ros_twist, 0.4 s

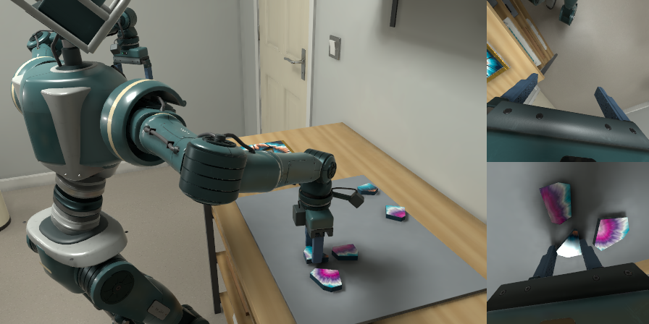R 217 -523 33, 0 0 -100, -69 -73 0, 45. L 354 254 258, 0 0 -100, -23 97 0, 110. Base. Camera -420 -891 619, 67 59 -45, 65 -76 -4

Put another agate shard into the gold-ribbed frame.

right_twist: {linear: {x: 0.071, y: 0.082, z: 0.060}, angular: {x: 0.00, y: 0.00, z: 0.30}}
right_gripper: {position: 0.042}
left_twist: {linear: {x: 0.000, y: 0.000, z: 0.000}, angular: {x: 0.00, y: 0.00, z: 0.00}}
left_gripper: {position: 0.110}
cmd_vel: {linear: {x: 0.000, y: 0.000}, angular: {z: 0.000}}
